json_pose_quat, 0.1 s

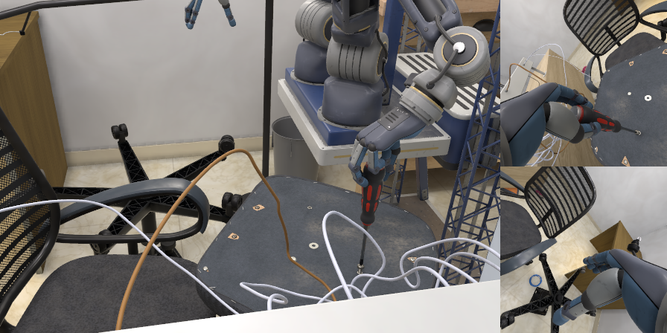R 521 7 951, 0 0 -100, 100 0 0, 81, tips 13 -10 103, 18 89 104, 3 90 105, -11 90 102. L 339 581 861, 4 2 -100, -99 -13 -4, 21, tips 12 -20 104, 19 -53 105, 5 -55 105, -8 -36 47. Camera 650 1224 1289, -16 -84 -51, -98 18 1
{"right": {"position": [0.521, 0.007, 0.951], "rotation": [0.000, -0.707, -0.707, 0.001], "gripper": 0.081, "thumb": [0.013, -0.010, 0.103], "index": [0.018, 0.089, 0.104], "middle": [0.003, 0.090, 0.105], "ring": [-0.011, 0.090, 0.102]}, "left": {"position": [0.339, 0.581, 0.861], "rotation": [0.022, -0.752, 0.659, -0.008], "gripper": 0.021, "thumb": [0.012, -0.020, 0.104], "index": [0.019, -0.053, 0.105], "middle": [0.005, -0.055, 0.105], "ring": [-0.008, -0.036, 0.047]}}

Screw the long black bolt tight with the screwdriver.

{"right": {"position": [0.521, 0.008, 0.951], "rotation": [0.000, -0.707, -0.707, 0.000]}, "left": {"position": [0.337, 0.580, 0.861], "rotation": [0.018, -0.559, 0.829, -0.014], "gripper": 0.006, "thumb": [0.013, -0.041, 0.097], "index": [0.019, -0.048, 0.104], "middle": [0.005, -0.039, 0.098]}}
